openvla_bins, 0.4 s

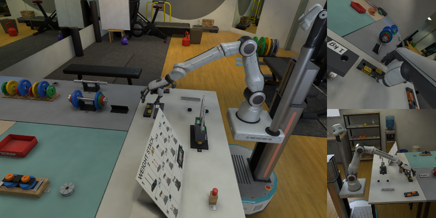R -68 -48 1393, -13 80 59, -98 -19 4, 65, tips 24 54 177, 30 141 178, 6 140 178, -14 53 83, -30 54 77. Base. Camera 807, 3 -83 -56

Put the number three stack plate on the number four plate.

125 158 131 128 128 128 122 128 128 128 128 128 128 128 128 128 128 128 128 128 128 128 128 128 128
